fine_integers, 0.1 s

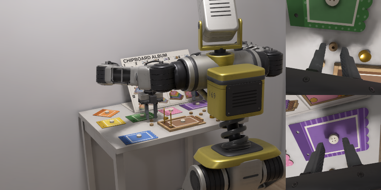R 594 -172 45, 0 0 -100, 14 -99 0, 36. L 467 132 28, 0 0 -100, 0 -100 0, 29. Base. Camera -1177 674 653, 92 -28 -29, -31 -95 -5
59435,-17224,4509,-31322,-2227,-2,3582,46729,13241,2792,-31390,22,47,2942,0,0,0

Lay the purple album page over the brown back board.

59428,-17223,4521,-31322,-2226,2,3582,46751,13297,1707,-31394,26,16,2942,0,-4,-2
